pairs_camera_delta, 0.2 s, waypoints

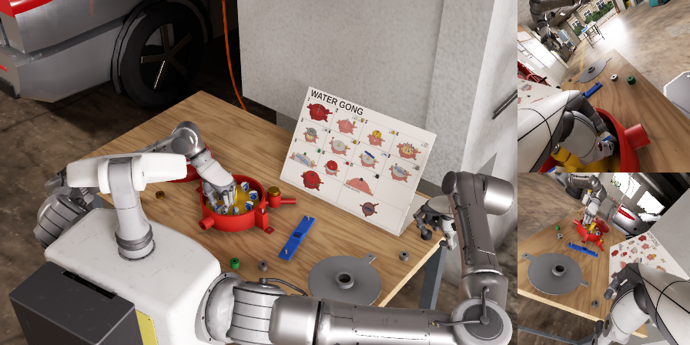R 417 160 1547, 3 78 62, -58 -49 65, 24, tips 15 23 122, 17 78 124, 7 47 80, -11 44 72. L -110 104 1845, 4 78 62, -84 -31 45, 4, tips 16 -36 134, 17 -64 136, 7 -48 74, -10 -44 65. Base. Camera 1273, -3 -78 -62

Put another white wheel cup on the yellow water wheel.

R: position x=+0 y=+0 z=+0 thumb thumb_x=-1 thumb_y=+0 thumb_z=+0 index index_x=+0 index_y=+0 index_z=+0 middle middle_x=+0 middle_y=+0 middle_z=+0 ring ring_x=+0 ring_y=+0 ring_z=+0 | L: position x=+12 y=+3 z=-5 rotation rx=-0.4 ry=-9.3 rz=-7.8 grip=-4 thumb thumb_x=+1 thumb_y=-7 thumb_z=-2 index index_x=+1 index_y=+6 index_z=-2 middle middle_x=+0 middle_y=+0 middle_z=+0 ring ring_x=+0 ring_y=+0 ring_z=+0 | base forward=+0 left=+0 turn_left=+0.0
